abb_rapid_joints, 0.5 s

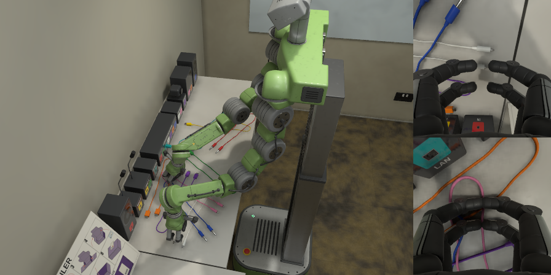R joints -44 27 28 23 135 86 -36, 537 130 855, 30 -16 -94, -49 -87 -1, 0, tips 18 -5 132, 18 6 132, -18 7 131, -18 -8 131. L joints 41 1 29 80 126 140 -5, 397 471 923, 0 0 -100, -1 100 0, 14, tips 18 15 131, 18 -15 130, -18 -15 131, -18 15 131. Torso joints 822. Base. Camera 42 1211 2249, 20 -69 -70, -97 -24 -4
T_ROB_R: MoveAbsJ [-44.0,27.1,28.1,22.7,135.3,85.7,-36.4], vmax, fine, tool0;
T_ROB_R: g_MoveTo 0.0;
T_ROB_R: Set_thumb [18.3,-4.6,131.7];
T_ROB_R: Set_index [18.4,5.9,132.1];
T_ROB_R: Set_middle [-18.4,6.6,130.6];
T_ROB_R: Set_ring [-18.4,-8.1,130.9];
T_ROB_L: MoveAbsJ [40.9,0.9,28.5,79.6,126.1,140.2,-4.6], vmax, fine, tool0;
T_ROB_L: g_MoveTo 14.0;
T_ROB_L: Set_thumb [18.4,15.3,130.8];
T_ROB_L: Set_index [18.4,-14.7,130.5];
T_ROB_L: Set_middle [-18.4,-15.2,130.7];
T_ROB_L: Set_ring [-18.4,15.3,130.6];
Set_torso [821.7];
Set_base [0.0,0.0,0.0];

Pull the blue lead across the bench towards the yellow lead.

T_ROB_R: MoveAbsJ [-44.0,23.3,34.4,24.3,133.5,90.9,-39.8], vmax, fine, tool0;
T_ROB_R: g_MoveTo 0.2;
T_ROB_R: Set_thumb [18.3,12.9,116.7];
T_ROB_R: Set_index [18.4,-21.0,109.3];
T_ROB_R: Set_middle [-18.4,-18.4,110.6];
T_ROB_R: Set_ring [-18.4,18.7,110.9];
T_ROB_L: MoveAbsJ [40.9,0.8,28.6,79.6,126.1,140.3,-4.7], vmax, fine, tool0;
T_ROB_L: g_MoveTo 14.6;
T_ROB_L: Set_thumb [18.4,15.6,130.5];
T_ROB_L: Set_index [18.4,-15.4,130.4];
T_ROB_L: Set_middle [-18.4,-15.1,130.8];
T_ROB_L: Set_ring [-18.4,15.8,130.2];
